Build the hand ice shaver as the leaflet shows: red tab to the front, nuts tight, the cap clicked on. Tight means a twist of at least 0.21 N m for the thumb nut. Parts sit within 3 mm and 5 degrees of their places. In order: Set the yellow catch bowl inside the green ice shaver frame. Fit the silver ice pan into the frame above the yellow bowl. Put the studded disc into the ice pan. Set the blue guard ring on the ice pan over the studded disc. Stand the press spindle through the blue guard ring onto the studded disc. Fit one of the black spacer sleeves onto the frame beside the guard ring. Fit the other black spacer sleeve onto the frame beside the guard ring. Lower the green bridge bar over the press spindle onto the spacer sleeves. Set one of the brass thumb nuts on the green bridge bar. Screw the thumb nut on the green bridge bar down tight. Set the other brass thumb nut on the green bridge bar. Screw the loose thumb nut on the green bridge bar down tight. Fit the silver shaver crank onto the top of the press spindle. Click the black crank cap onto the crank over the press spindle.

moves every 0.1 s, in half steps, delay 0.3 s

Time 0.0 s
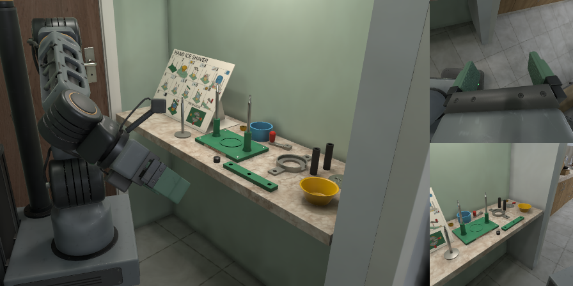C524 R484587394575565510541465416094e416537466

hold
B503500505
B512500516
B525501533
B536502549
R504500503 B544502560
B550503565
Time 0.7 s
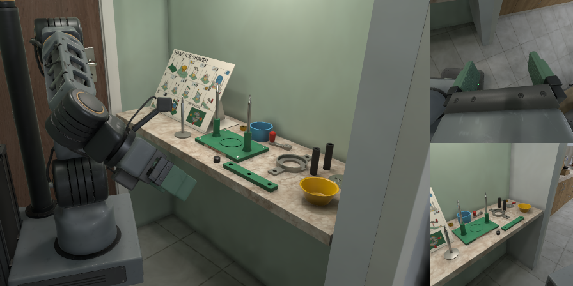C524 R489587397575565512544465417094e417537467

B553503569
B552503569
B548503564
B542502556
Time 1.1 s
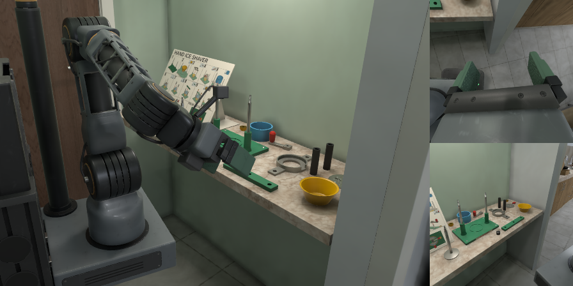C524 R515587420571565525558465427094e430537474

B534502542
B522501527
R498500498 B510501512
hold
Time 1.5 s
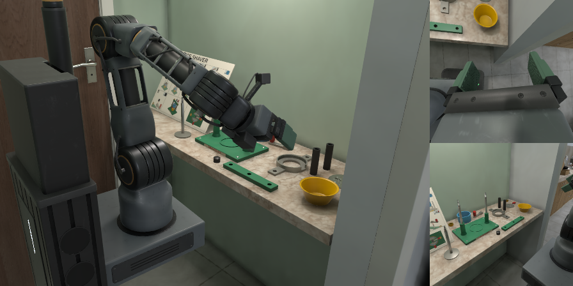C524 R534587444566566537570465437094e443537485

hold
hold
R500500500
hold
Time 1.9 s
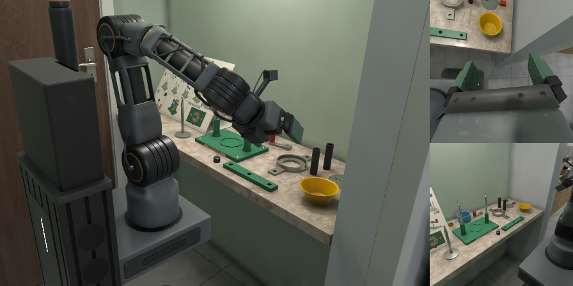C524 R539587452564565540573465441094e447537489

hold
B500500500
R500492500e500492500
R500478500e500478500
R500464500e500464500
R500452500e500458500
R500446500e498458502
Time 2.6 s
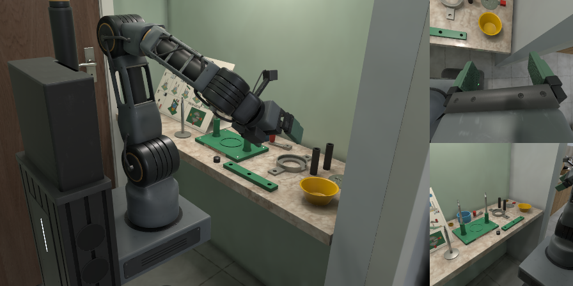C524 R539587452564565540573465441094e447537489

R500454500e500460500
R500458500e500460500
R500460500e500458500
R500460500e500458500
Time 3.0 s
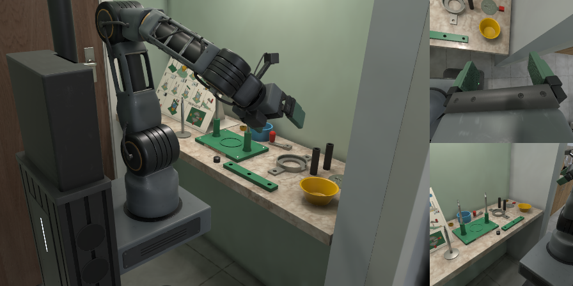C524 R539577452564565540573465441094e446528489

R502462500e500458498
R502468500e502458498
R500482500e502468498
hold
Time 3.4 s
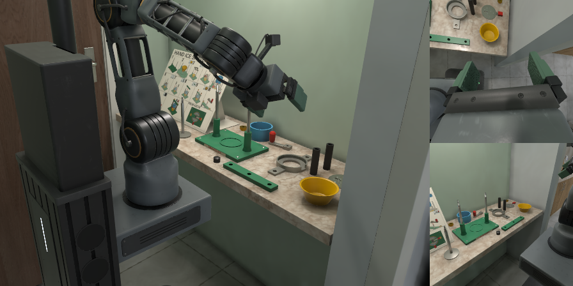C524 R539568452564565540573465441094e446519489

hold
hold
hold
R502500502500500500460
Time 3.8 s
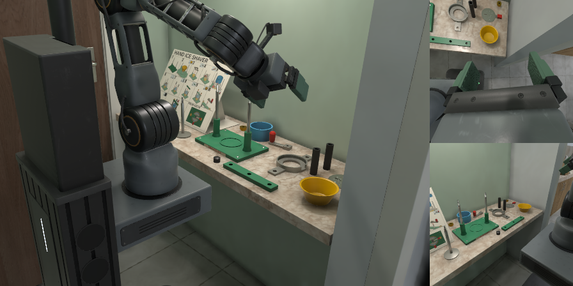C524 R539563452564565540573465441094e447513488

R507514509500500500460
R513530520500498500460
R523550534500496500500
R530566543498494502460
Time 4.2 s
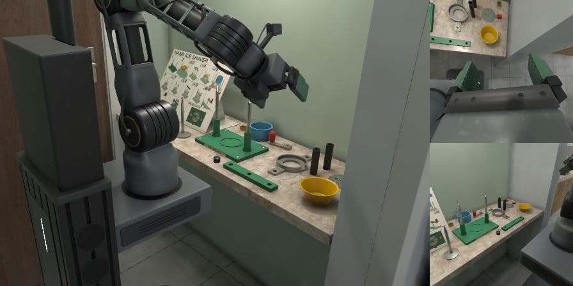C524 R539564452564565540573465441094e447513488

R535576550496492501460
R536582554496488501460
R536586556497488504500
R538586556497488504500
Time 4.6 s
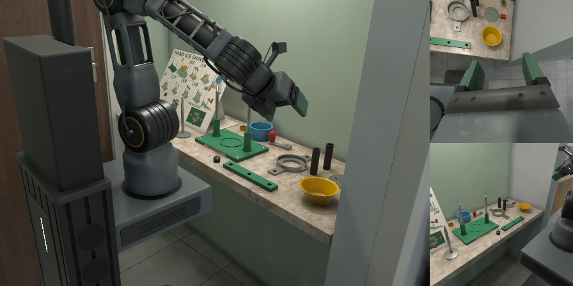C524 R544576460562566542575465444069e448512484

R538586556496486501500
R537586558496486501500
R537586558495488503500
R538586556495488503500
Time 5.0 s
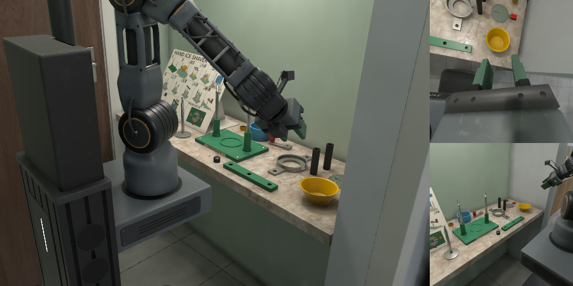C524 R551592471557569545580465451038e458510476

R538586556496488501500
R536584554496488501500
R534580552498490502500
R531570545498492500500
